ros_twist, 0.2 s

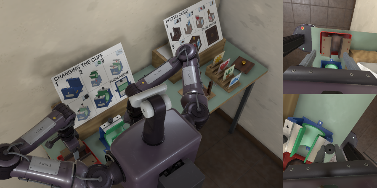R 348 -139 165, 0 0 -100, -80 -61 0, 28. L 378 198 261, 0 0 -100, 100 5 0, 80. Base. Camera -400 411 1572, 50 -39 -77, -59 -80 2

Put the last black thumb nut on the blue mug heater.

right_twist: {linear: {x: 0.010, y: 0.166, z: -0.003}, angular: {x: -0.01, y: 0.01, z: 1.42}}
right_gripper: {position: 0.020}
left_twist: {linear: {x: 0.000, y: 0.002, z: 0.000}, angular: {x: 0.00, y: 0.00, z: 0.00}}
left_gripper: {position: 0.080}
cmd_vel: {linear: {x: 0.000, y: 0.000}, angular: {z: 0.00}}
